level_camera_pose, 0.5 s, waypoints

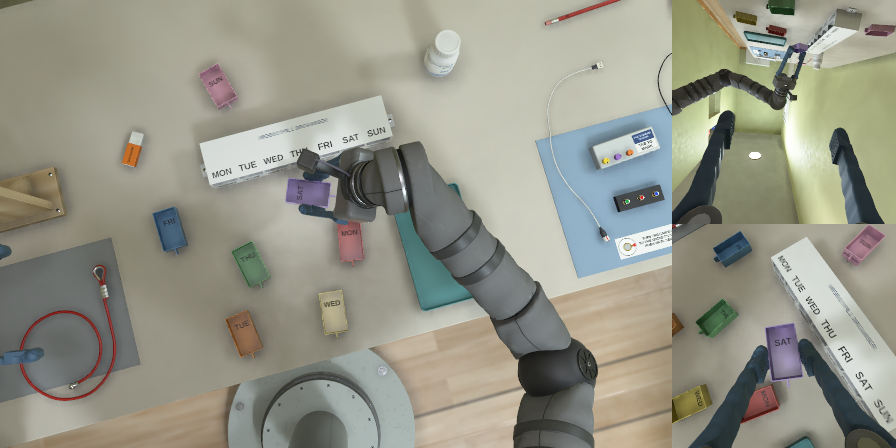R -46 977 153, -49 87 6, 12 -1 99, 38. L -417 788 -18, 93 15 34, -33 -4 94, 124. Camera 1064, -1 99 10, 100 1 0
R489744288451587506512499599038 L396697245593515534467496594124

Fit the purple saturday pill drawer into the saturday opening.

R503746290462587532565500576026
